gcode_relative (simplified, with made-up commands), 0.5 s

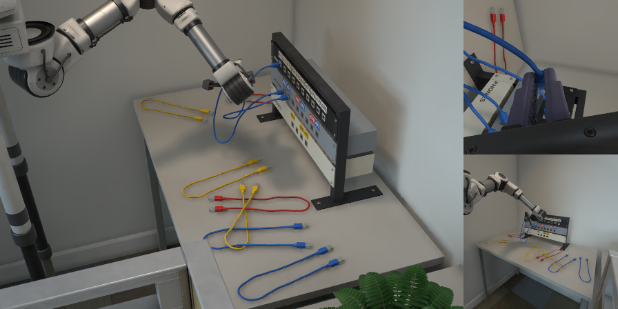R 787 71 250, 29 90 -33, -13 38 92, 10. Base. Camera 298 -1448 1111, 23 78 -58, 95 -31 -4

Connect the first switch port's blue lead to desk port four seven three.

G91 G1 X68.3 Y-27.8 Z-0.1 A16.3 B5.2 C-14.5 S0.1
